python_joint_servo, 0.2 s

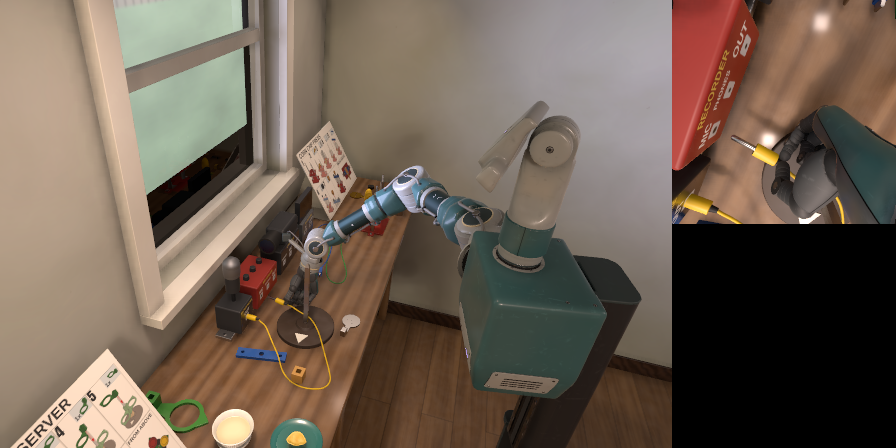R joints 62 71 -100 76 -78 38 -68, 506 -421 42, 43 66 -62, -17 -61 -77, 0, tips 17 36 107, 19 52 109, 6 44 68, -10 42 60, -21 41 54. Torso joints 803. Base. Camera 312 648 1006, 5 -85 -52, -99 -9 6
arm.servo_j([1.084, 1.242, -1.751, 1.330, -1.369, 0.662, -1.179])
arm.gripper.move(0.000)
arm.move_thumb(0.017, 0.036, 0.107)
arm.move_index(0.019, 0.052, 0.109)
arm.move_middle(0.006, 0.044, 0.068)
arm.move_ring(-0.010, 0.042, 0.060)
arm.move_little(-0.021, 0.041, 0.054)
torso.move(0.803)
base.move(0.000, 0.000, 0.000)

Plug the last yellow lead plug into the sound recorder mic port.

arm.servo_j([1.080, 1.245, -1.743, 1.332, -1.371, 0.666, -1.180])
arm.gripper.move(0.001)
arm.move_thumb(0.017, 0.040, 0.105)
arm.move_index(0.019, 0.049, 0.107)
arm.move_ring(-0.010, 0.042, 0.059)
torso.move(0.802)
